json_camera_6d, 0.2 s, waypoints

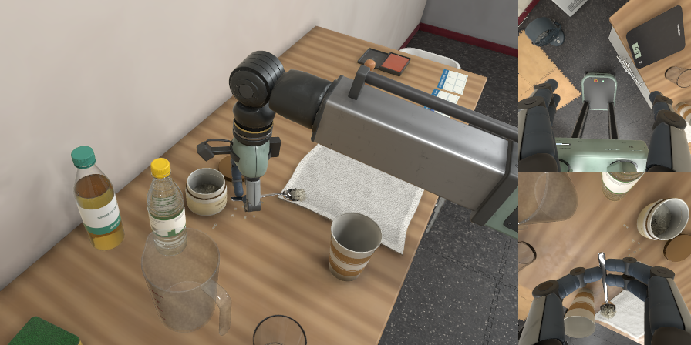R -23 45 769, -8 70 71, -20 -71 68, 2, tips 0 -11 130, 12 8 131, -12 8 131. L 130 309 247, -5 72 69, -36 -66 66, 126, tips 0 75 145, 12 -74 147, -12 -74 147. Camera 712, 5 -72 -69
{"right": {"position": [-0.023, 0.045, 0.769], "rotation": [-0.976, 0.085, -0.200, -0.201, -0.706, 0.679], "gripper": 0.002, "thumb": [0.000, -0.011, 0.130], "index": [0.012, 0.008, 0.131], "middle": [-0.012, 0.008, 0.131]}, "left": {"position": [0.130, 0.309, 0.247], "rotation": [-0.933, 0.212, -0.291, -0.356, -0.658, 0.663], "gripper": 0.126, "thumb": [0.000, 0.075, 0.145], "index": [0.012, -0.074, 0.147], "middle": [-0.012, -0.074, 0.147]}}

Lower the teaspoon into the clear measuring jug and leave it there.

{"right": {"position": [0.016, 0.079, 0.751], "rotation": [-0.935, 0.257, -0.243, -0.354, -0.674, 0.648], "gripper": 0.000, "thumb": [0.000, -0.008, 0.128], "index": [0.012, 0.006, 0.130], "middle": [-0.012, 0.005, 0.129]}, "left": {"position": [0.130, 0.309, 0.247], "rotation": [-0.933, 0.212, -0.291, -0.356, -0.658, 0.663], "gripper": 0.126, "thumb": [0.000, 0.075, 0.145], "index": [0.012, -0.074, 0.147], "middle": [-0.012, -0.074, 0.147]}}
